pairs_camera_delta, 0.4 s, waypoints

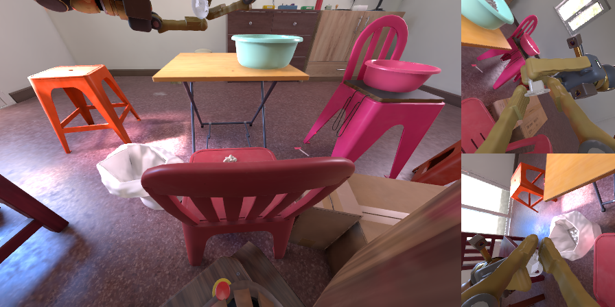R -42 -293 305, -76 7 65, 48 73 48, 3. L -57 -269 283, 91 -15 38, 26 -52 -82, 29. Camera 663, 1 -76 -65

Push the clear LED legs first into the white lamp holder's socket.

R: position x=+0 y=-1 z=+0 rotation rx=-0.2 ry=-0.6 rz=-0.3 grip=-3 | L: position x=+1 y=-2 z=+2 rotation rx=+0.4 ry=-0.3 rz=-0.4 grip=-29
